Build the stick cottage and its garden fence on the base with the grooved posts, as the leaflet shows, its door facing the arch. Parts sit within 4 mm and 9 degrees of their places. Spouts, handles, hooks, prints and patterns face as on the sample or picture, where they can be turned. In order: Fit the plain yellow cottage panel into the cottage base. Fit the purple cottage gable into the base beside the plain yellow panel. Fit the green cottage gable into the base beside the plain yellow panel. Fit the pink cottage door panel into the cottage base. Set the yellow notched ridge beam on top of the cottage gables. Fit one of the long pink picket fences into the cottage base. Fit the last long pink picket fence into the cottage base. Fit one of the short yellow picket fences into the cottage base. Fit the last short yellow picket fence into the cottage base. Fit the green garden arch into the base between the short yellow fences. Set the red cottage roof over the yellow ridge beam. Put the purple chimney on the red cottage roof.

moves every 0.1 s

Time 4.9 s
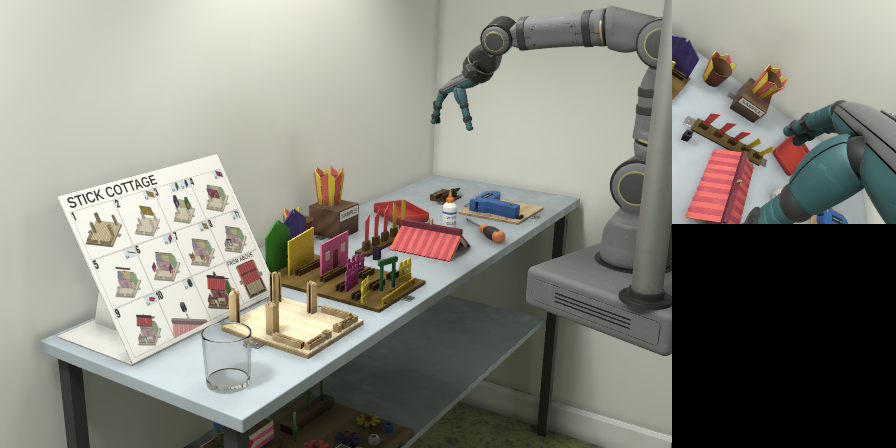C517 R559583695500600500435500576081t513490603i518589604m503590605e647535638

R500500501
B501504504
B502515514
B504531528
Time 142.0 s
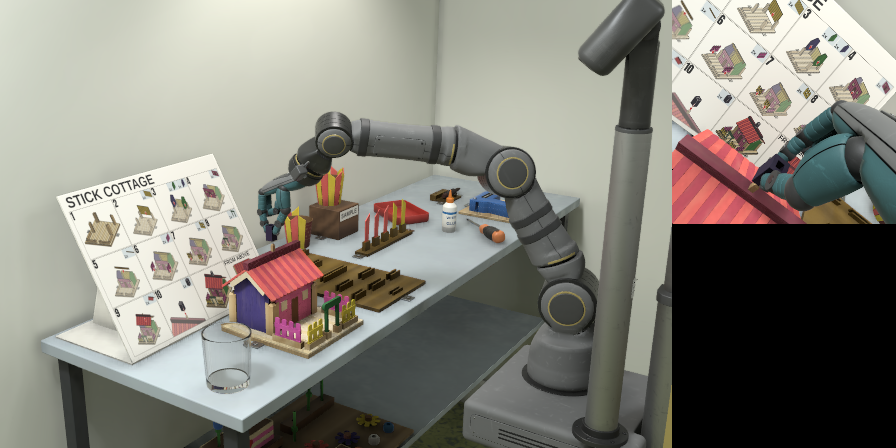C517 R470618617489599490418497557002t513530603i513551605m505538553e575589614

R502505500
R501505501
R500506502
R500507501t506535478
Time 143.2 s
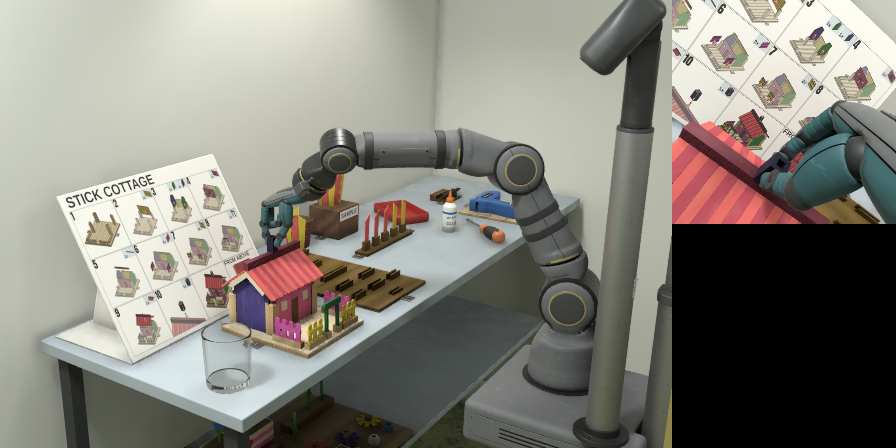C517 R471624617486599491419494558001t514531603i513551605m505538553e578587613

Rt505536477i509462475
R499508501
R499504501
hold
R499504500
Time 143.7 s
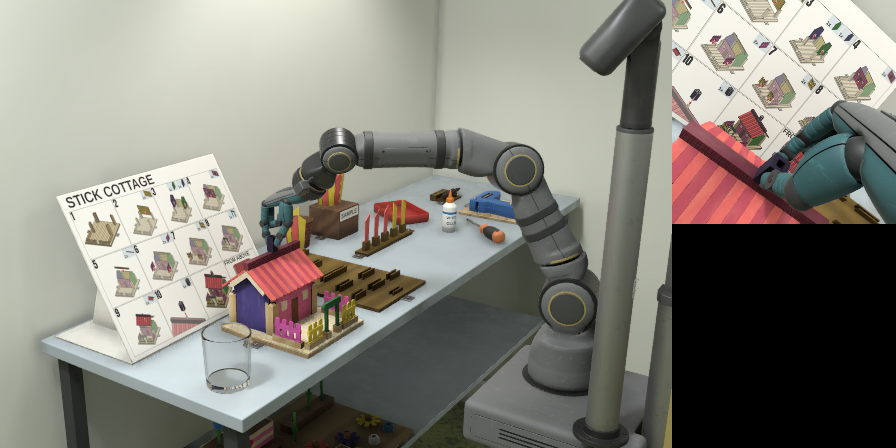C517 R471623617486599491419494558001t513531603i513551605m505538553e578587613

hold
hold
R499501501t503528485i506469483
R499499501t501510496i502489496
Rt500499500i500501500
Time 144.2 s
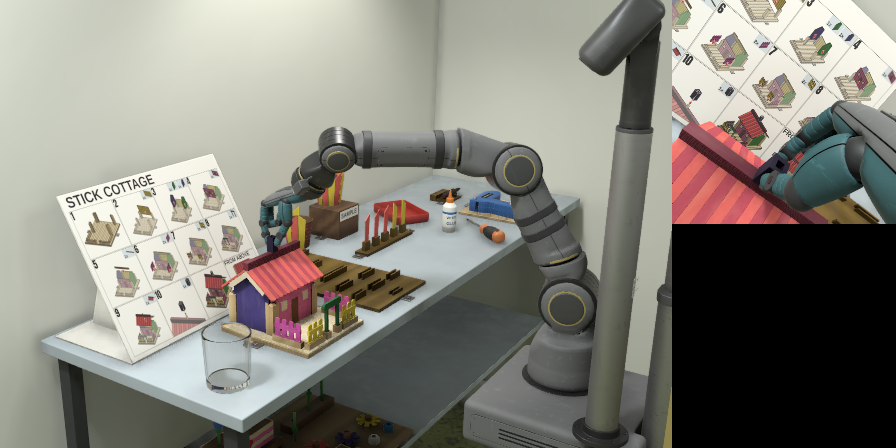C517 R471623617487599491419495558003t513530603i513551605m505538553e578588613

R500499500
Rt500499500i499502500
R500497501t500499500i500502500
R500491501t500494500i500505500m500500501
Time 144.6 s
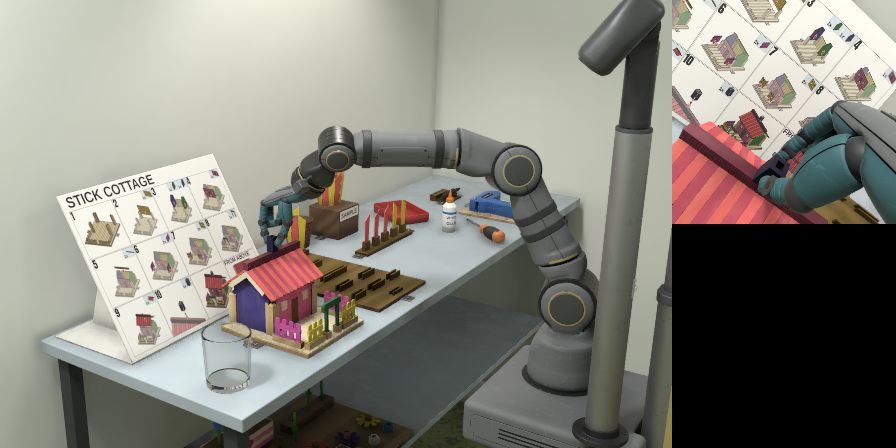C517 R471623617487599491419495558006t513527604i513555605m505538553e577588613

R500483501t500486500i500511500m500501503
R501470500t500482501i500515500m500500505
R504460499t500485501i500513500m500500505
R512456494i500507500m500500505
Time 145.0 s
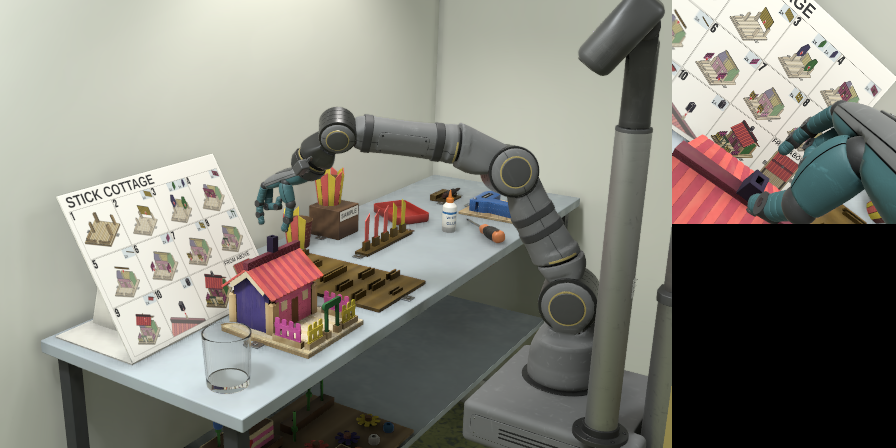C517 R471613617487599491419495558031t513511605i513569605m505538558e576588613

R520459487m500499504
R529467481m500499503
R533476478m500499503
R530485481
